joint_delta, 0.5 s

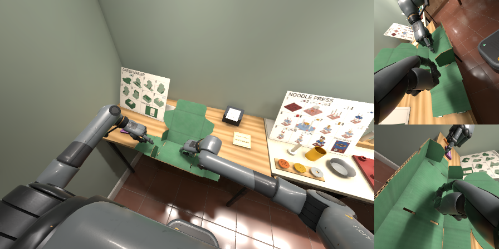R joints 43 26 -74 100 34 -49 6, 473 116 823, 16 -4 -99, 25 97 0, 0, tips 36 77 94, 29 107 122, 6 40 65, -13 38 60. L joints -6 49 10 105 86 -85 -77, 448 398 874, 13 1 -99, -18 98 -1, 0, tips 35 -78 94, 30 -110 121, 6 -40 65, -13 -38 60. Torso joints 698. Head 18 47. Camera 127 27 1453, 65 21 -73, 31 -95 0

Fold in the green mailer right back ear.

R374677575686457488625500t500500500i500502499m500500501r500500500 L518502432626441511592500i500500500m500500500r500500500
